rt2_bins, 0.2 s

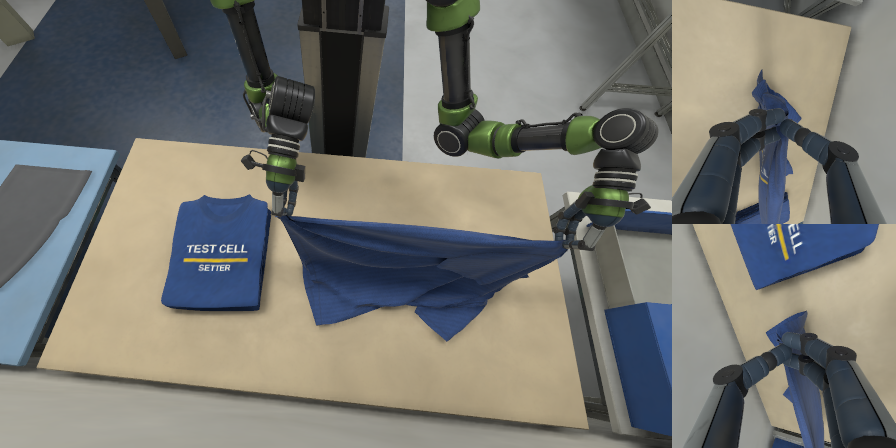R 485 -62 309, 33 -4 -94, -94 9 -33, 0, tips 0 0 140, 12 7 145, -12 3 143. L 479 558 308, 35 -1 -94, 93 -2 35, 0, tips 0 4 141, 12 -8 144, -12 -8 144. Base. Camera 770 87 942, -39 -4 -92, -13 99 1

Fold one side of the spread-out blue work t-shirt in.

0 106 128 105 129 130 130 255 128 128 128 128 128 128 128 128 128 106 127 106 128 130 128 255 128 128 128 128 128 128 128 128 128 128 128 128
